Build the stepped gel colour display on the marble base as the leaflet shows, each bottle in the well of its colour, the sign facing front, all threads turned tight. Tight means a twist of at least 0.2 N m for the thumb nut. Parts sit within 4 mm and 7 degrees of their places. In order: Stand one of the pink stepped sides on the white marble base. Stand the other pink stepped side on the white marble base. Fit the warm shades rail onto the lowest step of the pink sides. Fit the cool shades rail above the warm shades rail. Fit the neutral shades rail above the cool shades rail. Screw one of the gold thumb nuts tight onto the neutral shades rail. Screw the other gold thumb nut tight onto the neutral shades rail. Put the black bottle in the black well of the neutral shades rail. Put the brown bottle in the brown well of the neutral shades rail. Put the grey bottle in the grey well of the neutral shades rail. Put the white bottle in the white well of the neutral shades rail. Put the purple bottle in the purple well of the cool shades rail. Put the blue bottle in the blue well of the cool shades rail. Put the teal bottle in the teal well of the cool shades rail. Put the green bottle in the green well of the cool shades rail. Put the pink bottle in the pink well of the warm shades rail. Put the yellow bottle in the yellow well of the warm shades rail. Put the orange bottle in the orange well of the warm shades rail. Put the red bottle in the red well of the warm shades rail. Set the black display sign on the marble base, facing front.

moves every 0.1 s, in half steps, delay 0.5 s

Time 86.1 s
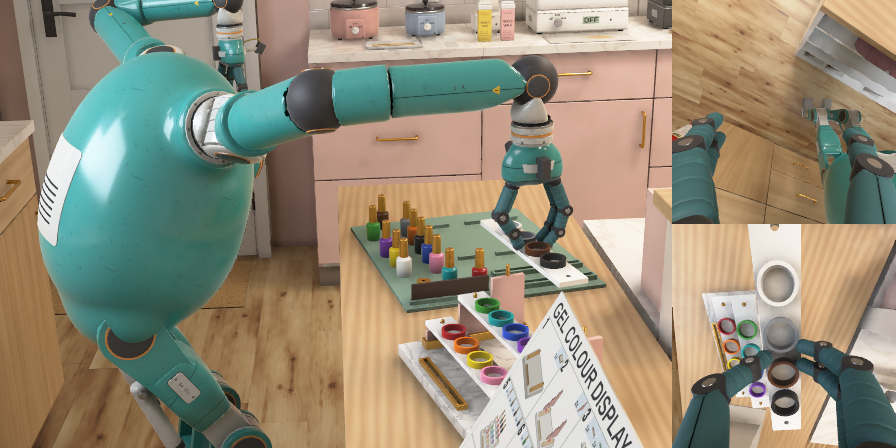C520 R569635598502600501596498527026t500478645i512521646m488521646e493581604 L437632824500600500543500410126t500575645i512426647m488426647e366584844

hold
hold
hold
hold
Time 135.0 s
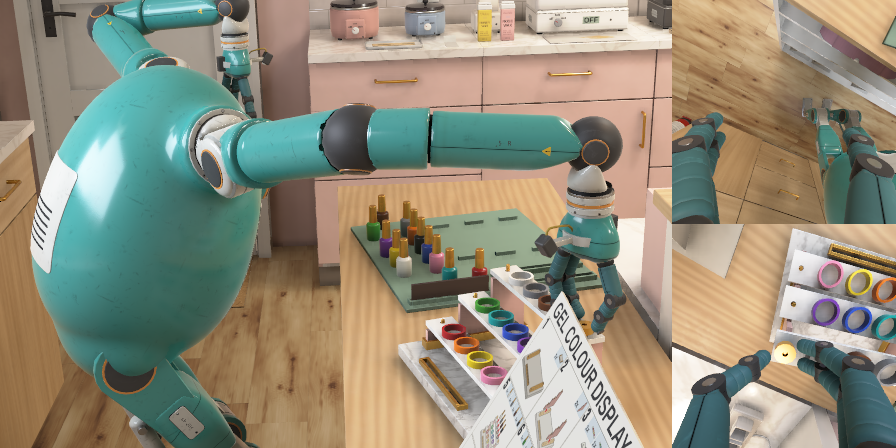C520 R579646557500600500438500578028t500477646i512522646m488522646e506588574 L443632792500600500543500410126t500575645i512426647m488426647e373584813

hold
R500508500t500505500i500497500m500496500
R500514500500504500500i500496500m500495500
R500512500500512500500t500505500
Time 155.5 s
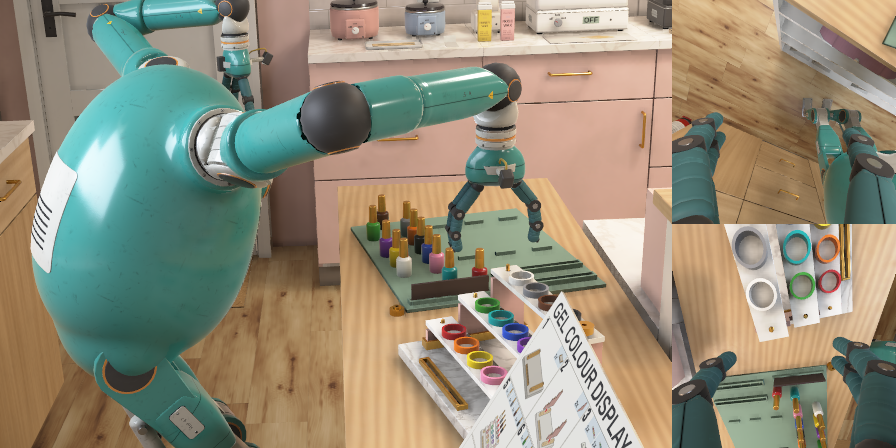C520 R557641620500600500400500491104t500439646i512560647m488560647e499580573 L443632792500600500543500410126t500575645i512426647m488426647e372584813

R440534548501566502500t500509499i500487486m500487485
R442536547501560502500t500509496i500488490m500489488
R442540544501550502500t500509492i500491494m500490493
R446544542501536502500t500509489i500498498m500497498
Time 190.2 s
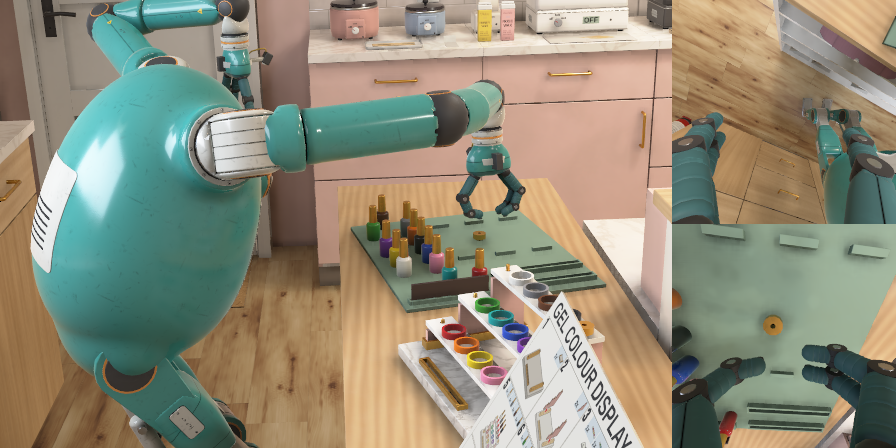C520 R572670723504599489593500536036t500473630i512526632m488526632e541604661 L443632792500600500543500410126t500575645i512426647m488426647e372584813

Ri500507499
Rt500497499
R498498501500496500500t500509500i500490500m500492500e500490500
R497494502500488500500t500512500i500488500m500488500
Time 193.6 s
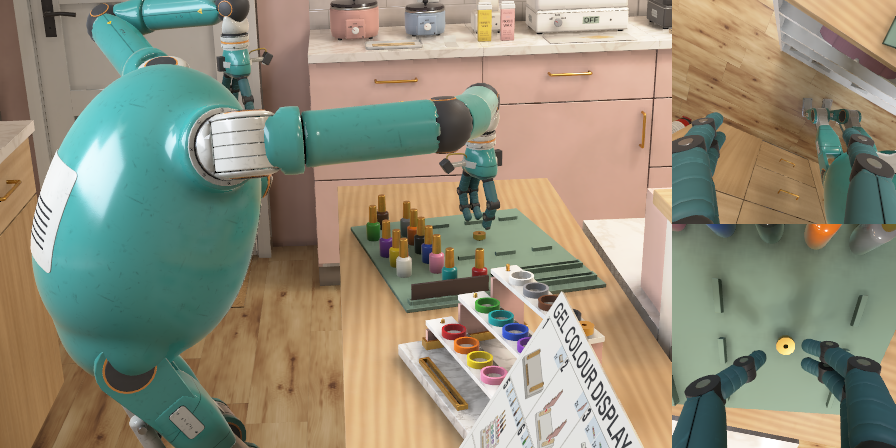C520 R567673726500600500464500593037t500472645i512527646m488526646e542606656 L443632792500600500543500410126t500575645i512426647m488426647e372584813

Rt500504500i500496500m500495500
Rt500504500i500496500m500495500
Rt500504500i500496500m500495500
Rt500499500i500496500m500501500
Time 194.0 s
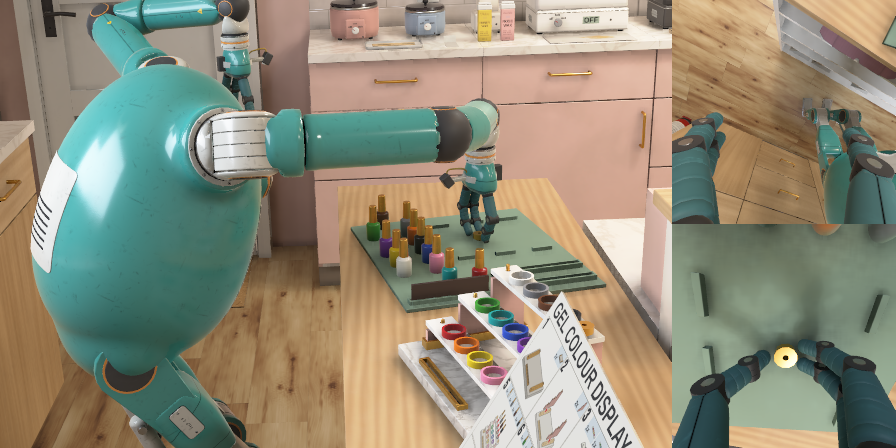C520 R567679726500600500464500593027t500477645i512522646m488521646e542610657 L443632792500600500543500410126t500575645i512426647m488426647e372584813

Ri500496501
Ri500496501
Rt500503499i500499499m500497499
Rt500508498i500497498m500493498
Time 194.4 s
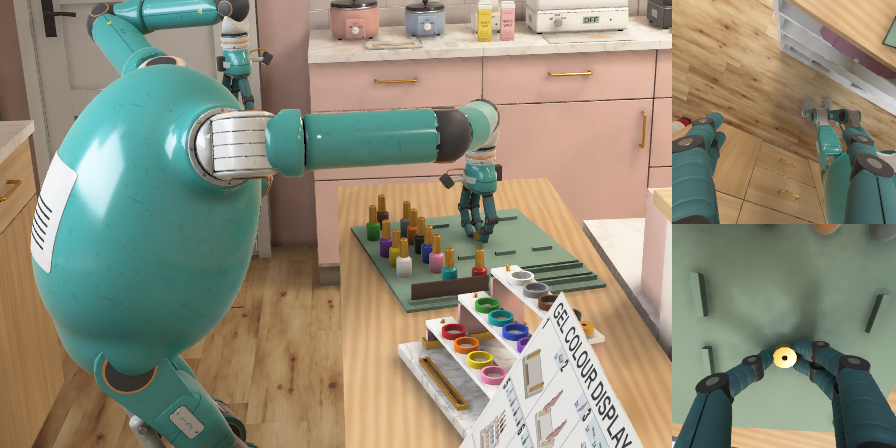C520 R567679726500600500464500593019t500481645i512518646m488517647e541610657 L443632792500600500543500410126t500575645i512426647m488426647e372584813

hold
Ri500496498
Rt500507498i500495498m500493498
Rt500508497i500494498m500492497
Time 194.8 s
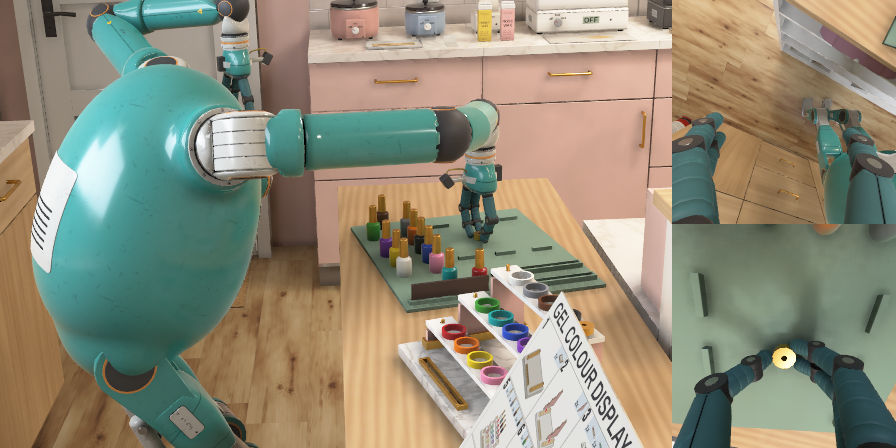C520 R567679726500600500464500593020t500479646i512514647m488518647e541610657 L443632792500600500543500410126t500575645i512426647m488426647e372584813

hold
Rt500509497m500492497
hold
R500494500t500510496i500494498m500491497
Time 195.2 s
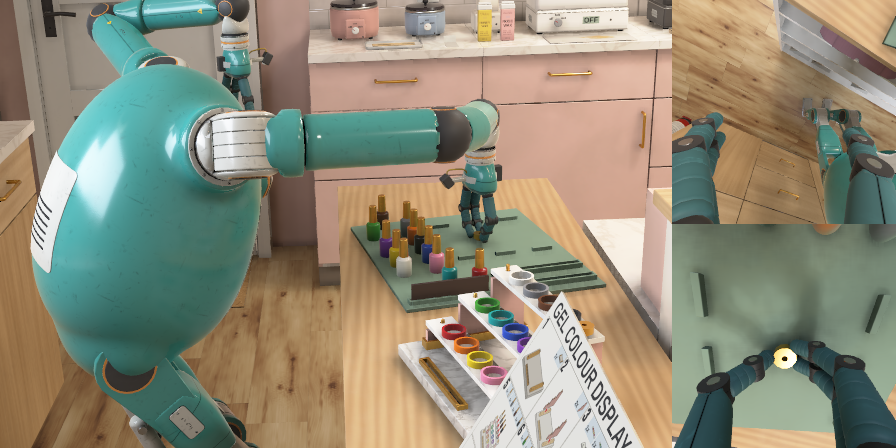C520 R567679726500600500464500593017t500482645i512514646m488517647e541610657 L443632792500600500543500410126t500575645i512426647m488426647e372584813

R500482500
R500464491
R499448478
R497438451500496500500i500493498m500490497e508460445
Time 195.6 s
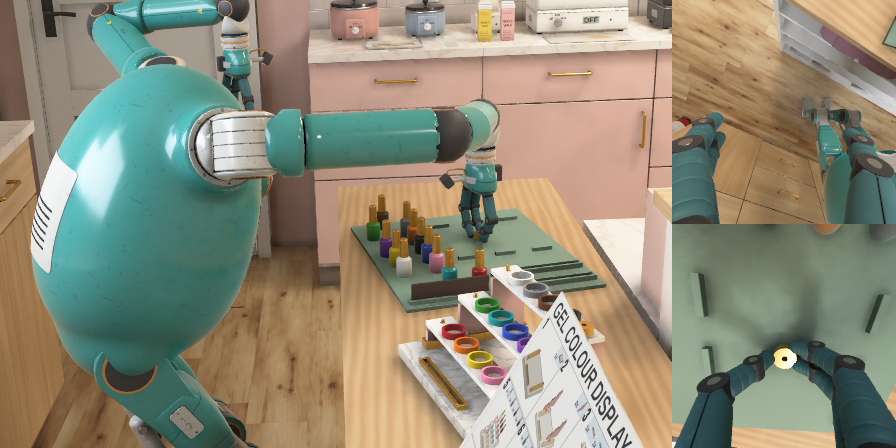C520 R567679726500600500464500593016t500482645i512514646m488516646e541610657 L443632792500600500543500410126t500575645i512426647m488426647e372584813

R496440417498490501500t500510496e507456415
R497448389498480501500t500511496e502462391
R494458377500468500500t500512496i500492497m500489496e494470381
R494466372500458500500e484474378
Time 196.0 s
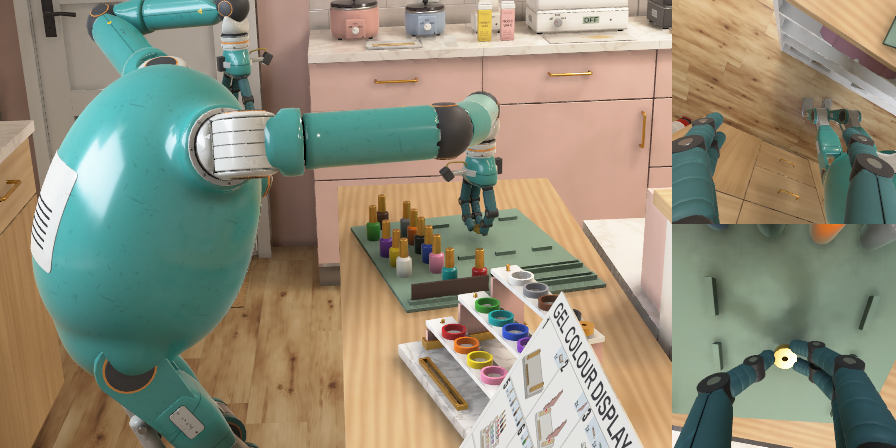C520 R567674725500600500464500593015t500482645i512514646m488516646e542608656 L443632792500600500543500410126t500575645i512426647m488426647e372584813

R492468373498448501500
R494468372498442501500
R495470374498440501500
R495468374498438501500
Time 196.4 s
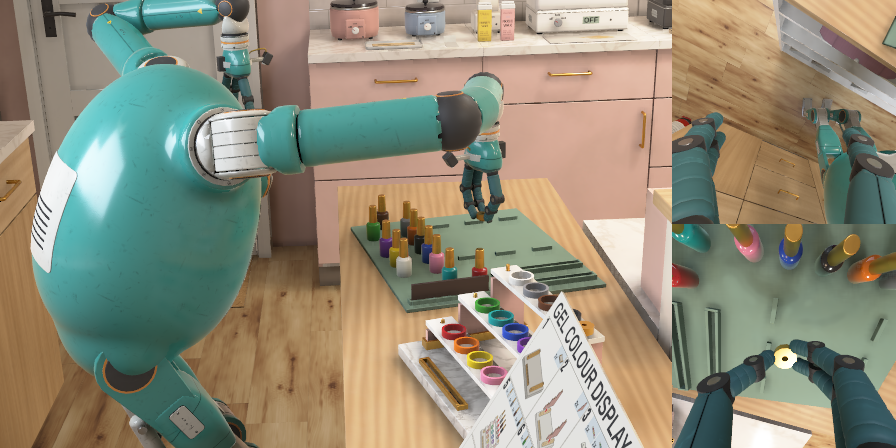C520 R566662706501600500454500589015t500482645i512514646m488516646e543600639 L443632792500600500543500410126t500575645i512426647m488426647e372584813

R495468374498436501500
R495468374498436501500
R495468374498438501500
R495468374500442500500
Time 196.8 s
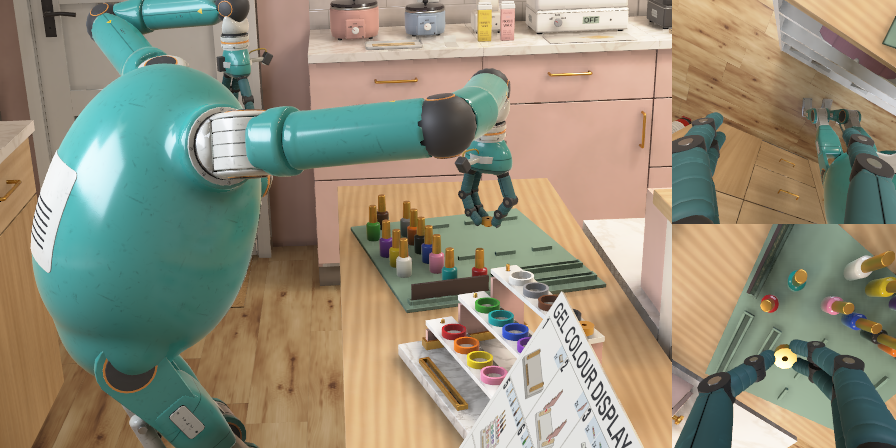C520 R565655679501600500424500565015t500483645i512514646m488516646e538594612 L443632792500600500543500410126t500575645i512426647m488426647e372584813

R495470374498446501500
R495470383497454499500
R496474396497464499500
R498488423500476500500
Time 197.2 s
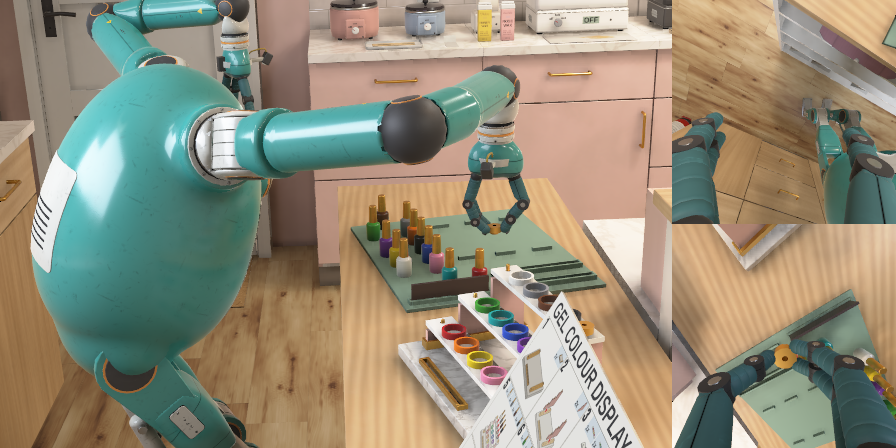C520 R564648651500600500403500523015t500483645i512514646m488516646e525590591 L443632792500600500543500410126t500575645i512426647m488426647e372584813

R498504455500488500500
R498510480
R500506496498498501500
hold
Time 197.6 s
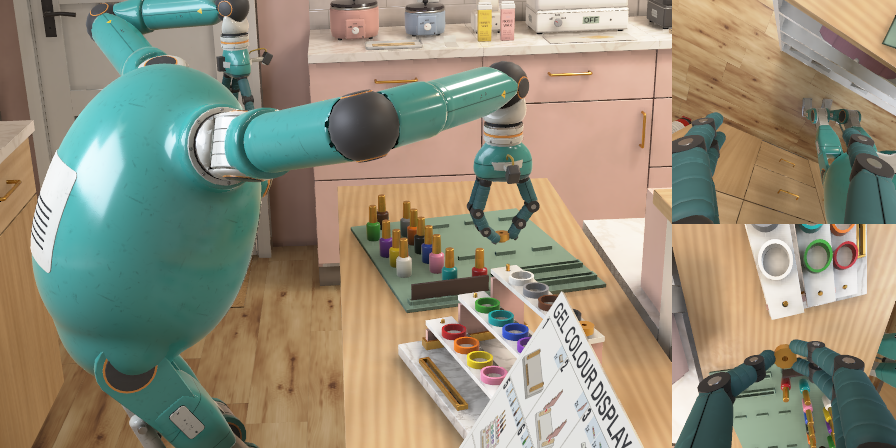C520 R562641625500600500401500487015t500483645i512514646m488516646e508584577 L443632792500600500543500410126t500575645i512426647m488426647e372584813

hold
hold
hold
hold
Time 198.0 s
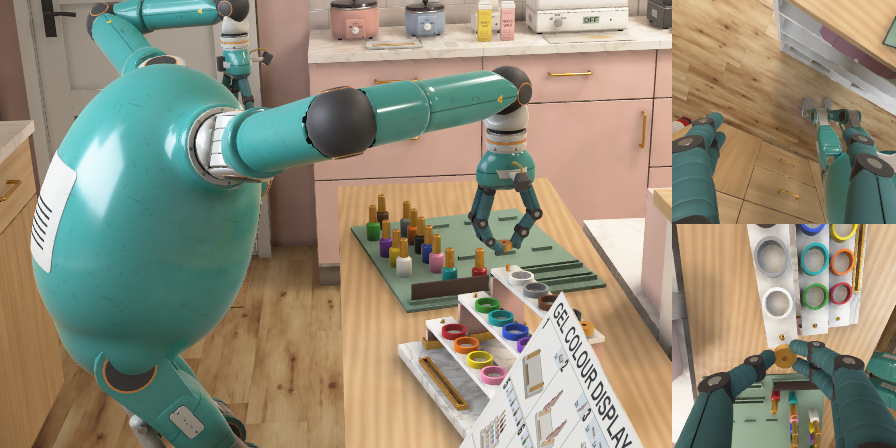C520 R562642616500600500402500478015t500483645i512514646m488516646e501582573 L443632792500600500543500410126t500575645i512426647m488426647e372584813

hold
R502502499
R502506496
R503508494i500493498m500488496
R504508491
R502508492
R502508492
R503508494
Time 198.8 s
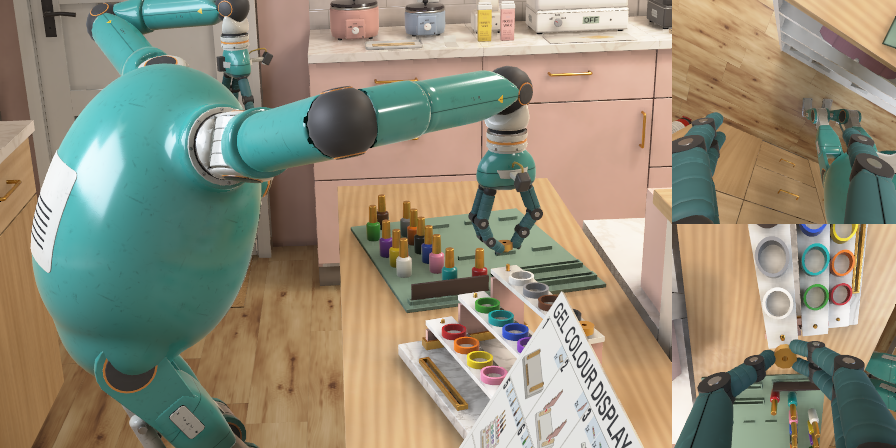C520 R562642616500600500402500478015t500483645i512514646m488516646e501582573 L443632792500600500543500410126t500575645i512426647m488426647e372584813

R502508496
R500508500
R498510501
R500510500
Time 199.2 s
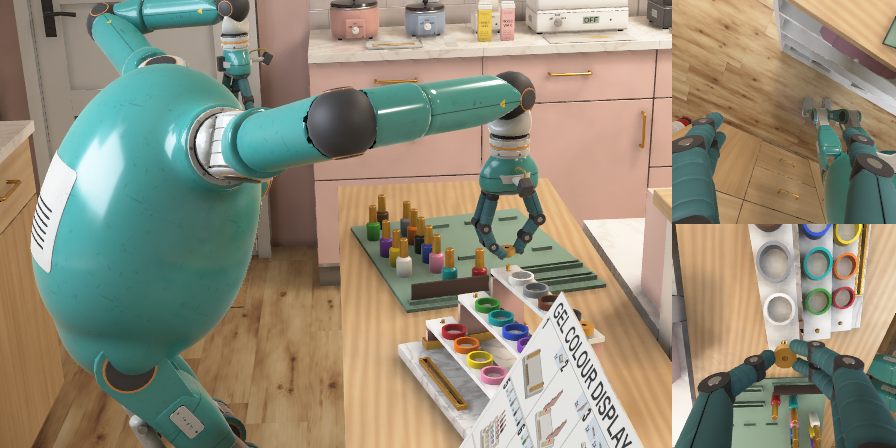C520 R563643615500600500402500478015t500483645i512514646m488516647e501582573 L443632792500600500543500410126t500575645i512426647m488426647e372584813

R500510500502500499500
R500510500
R500510500
R500508500
